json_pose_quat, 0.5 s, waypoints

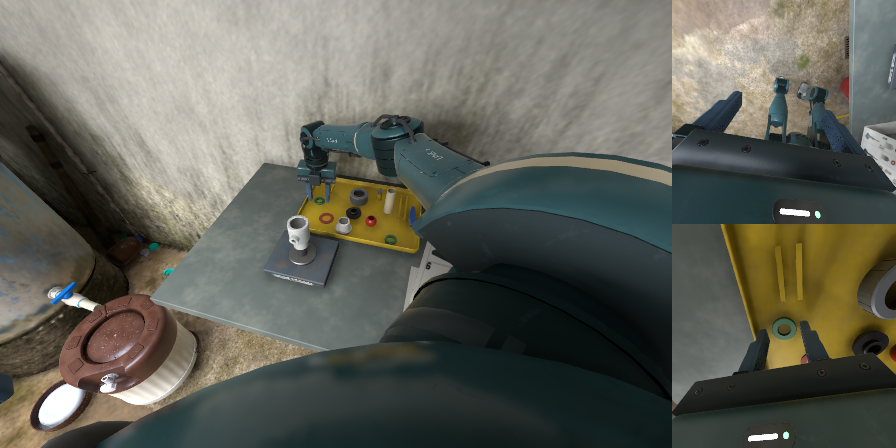R 569 -463 804, -1 0 -100, -80 -60 0, 44. L 313 162 1096, 0 0 -100, 0 -100 0, 110. Base. Head -45 46. Camera 87 -57 1332, 49 -49 -72, -71 -71 0
{"right": {"position": [0.569, -0.463, 0.804], "rotation": [0.001, 0.896, -0.445, -0.004], "gripper": 0.044}, "left": {"position": [0.313, 0.162, 1.096], "rotation": [0.001, 1.000, 0.000, 0.000], "gripper": 0.110}, "base": [0.000, 0.000, 0.000], "head": [-0.784, 0.804]}

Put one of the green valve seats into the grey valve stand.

{"right": {"position": [0.570, -0.462, 0.799], "rotation": [0.001, 0.896, -0.445, -0.003], "gripper": 0.004}, "left": {"position": [0.313, 0.163, 1.096]}}
